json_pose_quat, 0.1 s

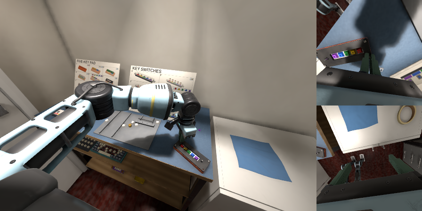R 415 -377 200, 0 0 -100, 0 -100 0, 110. L 532 20 34, 0 -1 -100, 82 57 0, 5. Base. Camera 194 28 471, 76 25 -60, 32 -95 0
{"right": {"position": [0.415, -0.377, 0.200], "rotation": [0.000, 1.000, 0.000, 0.000], "gripper": 0.110}, "left": {"position": [0.532, 0.020, 0.034], "rotation": [0.002, 0.466, 0.885, -0.002], "gripper": 0.005}, "base": [0.000, 0.000, 0.000]}

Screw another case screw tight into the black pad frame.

{"right": {"position": [0.415, -0.378, 0.200]}, "left": {"position": [0.531, 0.020, 0.034], "gripper": 0.015}}
